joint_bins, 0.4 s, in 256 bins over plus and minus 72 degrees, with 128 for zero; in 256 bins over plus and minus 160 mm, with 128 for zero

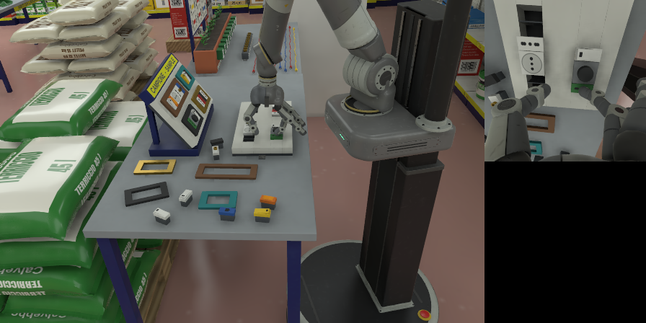R joints -16 26 -59 143 42 35 98, 321 -207 68, 4 -1 -100, -97 24 -5, 52, tips 0 -40 175, 30 124 157, 0 36 176, -30 125 157. Torso joints 821. Base. Camera 567 1040 773, -10 -83 -55, -98 16 -7

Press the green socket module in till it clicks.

114 119 112 127 105 135 134 60 128 134 128 128 128 128 128 120 127 128 128 128 128 128 128 128
